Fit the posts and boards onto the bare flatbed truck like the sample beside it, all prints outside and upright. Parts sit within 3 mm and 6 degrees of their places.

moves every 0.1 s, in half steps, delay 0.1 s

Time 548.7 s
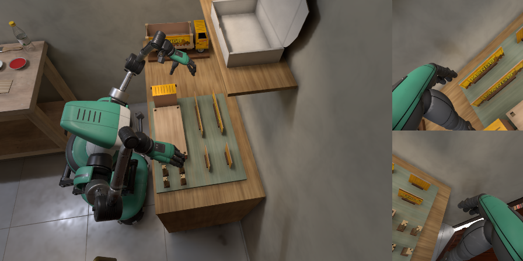C560 R477716343500600501600500499096t515488623i521606624m504606625r487607622l472604602e422733299 L486731470499600500400499500096t515512623i521394624m504394625r487393622l472396602e418747502

hold
Lm500502500
Li498500500m500519499r500511501l500502501
Li496500500m500544485r500542494l502524507
Li495500500m502555462r502564467l506554496
Lm502542456r503552448l507562468
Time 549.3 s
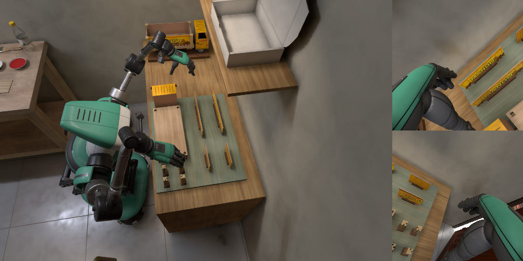C560 R477716343499600501600501499096t515488623i521606624m504606625r487607622l472604602e422733299 L486731470499600500400499500087t515512623i518395624m504427618r487422620l473410608e418747502

Li498500500m502519468l504538454
Ll501512464
Lm500501494l500500484
Lm500500496r500499495l501500494
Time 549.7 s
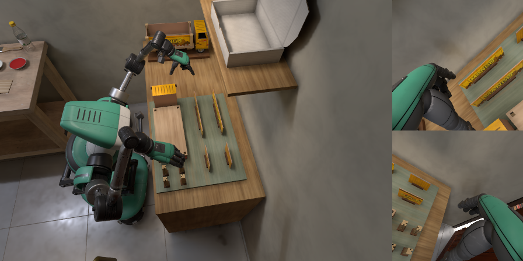C560 R477716343500600501600501499096t515488623i521606624m504606625r487607622l472604602e422733299 L486731470499600500400499500072t515512623i516395624m506457578r490461571l478461564e418747502

R498494499 L498494499
R496484500e494486499 L496484500m500500498e508496497
R493472501501500498500e492474499 L493470501501500498500e511488496
R490460502e490462498 L491460500e506474496
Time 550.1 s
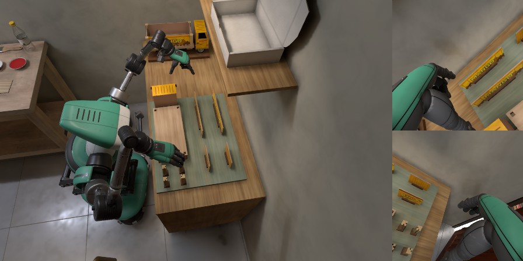C560 R477714343500600501600500499096t515488623i521606624m504606625r487607622l472604602e422732299 L486729470499600500400499501072t515512623i516395624m506457575r490460567l479461560e419747501

R492454499e493456501 L493454501e502464495
R496446500e491450505 L496446500e502456490
R498444499498500499500e491448509 L498444499500500500500e503454488
R500450500e491450505 L500452500e500456491
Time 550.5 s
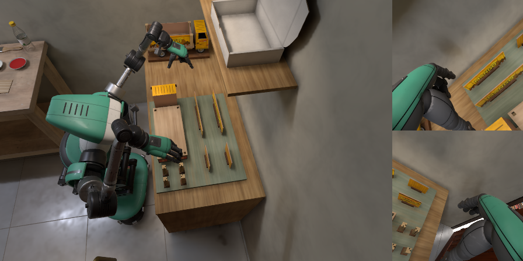C560 R475703343500600501600500499096t515488623i521606624m504606625r487607622l472604602e420722300 L484718470500600500400500501072t515512623i516395624m506457574r490460567l479461560e420739500

R500454500e488452501 L502456501e496456494
R500456500e487452499 L500456500e494456495
R500454500e488450503 L500452500e494454493
R502456501e488454501 L500456500e494456495
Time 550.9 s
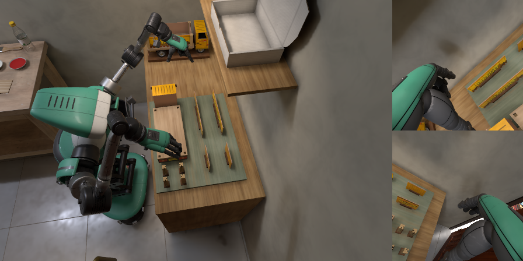C560 R475693343501600500600499499096t515488623i521606624m504606625r487607622l472604602e417711301 L485708470500600500400500501072t515512623i516394624m506457574r490460567l479461560e419729498

R502454501e490452502 L502456501e494456493
R502454501e490452502 L502456501e494456493
R500456500e488452501 L500456500e494456493
R500458500e488454501 L500458500e494458493
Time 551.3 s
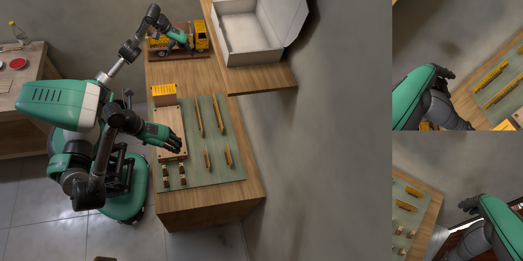C560 R475683343501600500600499499096t515488623i521606624m504606625r487607622l472604602e415701302 L485698470500600500400500501072t515512623i516394624m506457574r490460567l479461560e418719496

R503460499e490456502 L501458498e494458493
R504458500e491456505 L503458499e498458490
R503458499e491456505 L503458499e498458490
R502458501502500501500e491456505 L502460501e498460490
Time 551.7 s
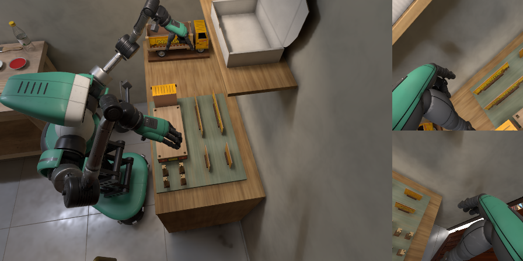C560 R476674343501600500600499499096t515488623i521606624m504606625r487607622l472604602e413691303 L485689470500600500400500501072t515512623i516394624m506457574r490460567l479461560e417710494

R502460501e493458506 L502460501e498462490
R502462501e494460504 L502462501e500464489
R503466499e495462502 L503466499e502468490
R504470500e496464500 L504472500e501470492
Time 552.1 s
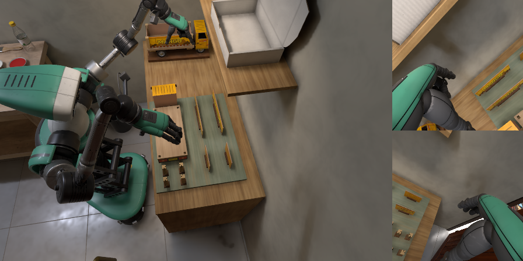C560 R476666343500600501600500499096t515488623i521606624m504606625r487607622l472604602e412682304 L486681470500600500400500501072t515512623i516394624m506457574r490460567l479461560e417702492

R504480500e497472497 L504480500499498502500e503480493
R502490501499500502500e501486498 Le508492493
R503498499
hold
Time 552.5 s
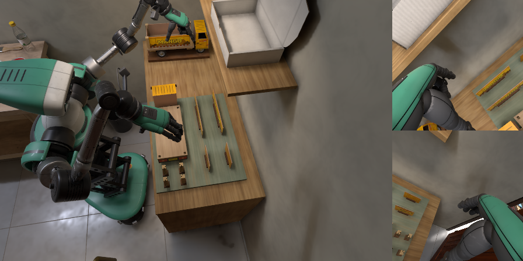C560 R477663343499600501600501499096t515488623i521606624m504606625r487607622l472604602e411676303 L486678470499600499400499500072t515512623i516394624m506457574r490460567l479461560e418698491

R500498500
hold
hold
L496488494502506501500t500494501i500505501
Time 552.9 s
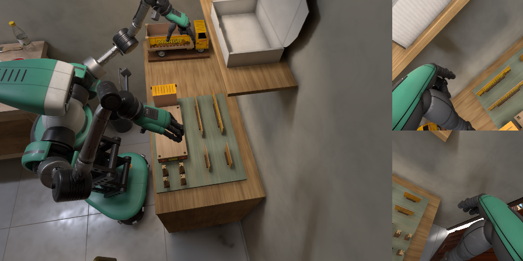C560 R477663343499600501600501499096t515488623i521606624m504606625r487607622l472604602e411677304 L487678470499600500400499500072t515512623i516394624m506457574r490460567l479461560e418698490

L497476483503512499500t500489501i500511501e498476490
L493492462505522498500t500489501i500511501e493484501
L485528436507534499500t500487500i500512500e483506523
L482562418507546499500t500487500i500513500e489530530
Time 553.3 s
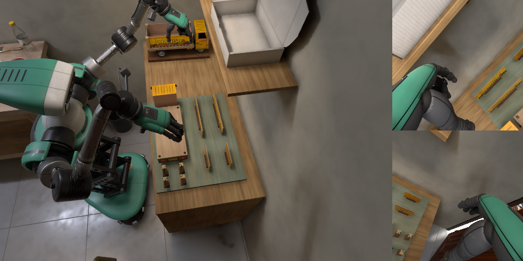C560 R477663343499600501600501499096t515488623i521606624m504606625r487607622l472604602e411676304 L485677464500600503401500512055t515501624i516406625m506457574r490460567l479461560e417695490

L480578412508556497500t500487500i500513500e497548527
L479584410509562495500t500487500i500513500e502554521
L477586409509566495500t500493500i500507500
L478586407510572493500t500493500i500507500m500500499r500500499l500500499
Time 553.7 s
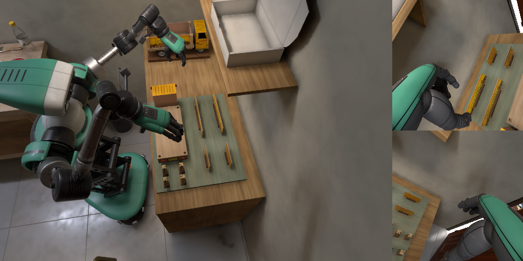C560 R477663343499600501600501499096t515488623i521606624m504606625r487607622l472604602e411676304 L481693447505599509414500550031t515486624i516422625m506457574r490460567l479461560e416704495

L477586409508574493500t500501500i500501500m500499500l500499500
L476588411507576490500t500498500i500503500l500499500
L476586411506578487500t500498500i500502500m500500501l500500501
L478586411504580486500t501487498i501513498m500500498r500500498l500500499
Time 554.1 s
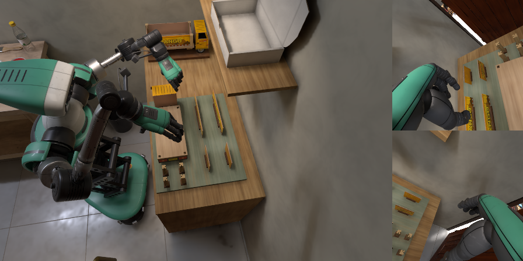C560 R477663343499600501600501499096t515488623i521606624m504606625r487607622l472604602e411677304 L477711428517598510452499587027t515483624i516426625m506456574r490460566l479460559e418715495

L477588413503580488500t500498500i499501500m500501500r500500501l500501500
L479588414501580487500t500495499i500505499r499500500
L479586414499580487500t499504501i499494501m500500501r500500501e519550467
L478586416496580485500e520548461
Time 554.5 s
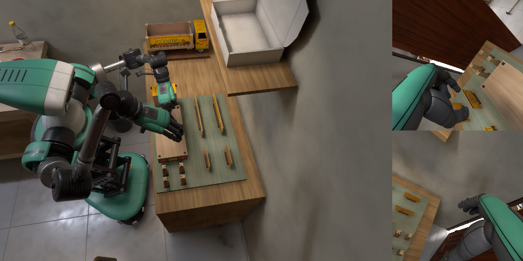C560 R477663343499600501600501499096t515488623i521606624m504606625r487607622l472604602e411677304 L473730409529596498508499600017t515477624i516431625m506457574r490460566l479461559e422727491

L480586417495580487500e519550452
L480586417492576488500e522550442
L481586415492574488500e520546435
L483588416491572490500e521542428
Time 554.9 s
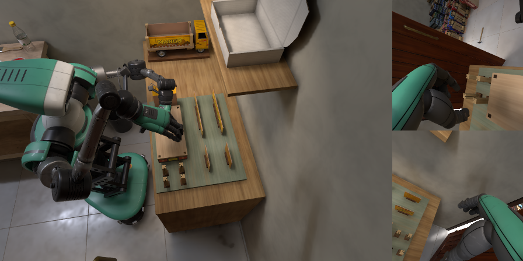C560 R477663343499600501600501499096t515488623i521606624m504606625r487607622l472604602e411676304 L469748391530592477560500580023t515479625i515427625m506457574r490460566l479461560e426737481

L485586416491568491500
L483588416490564493500
L485584416492558494500
L485580430494548495500
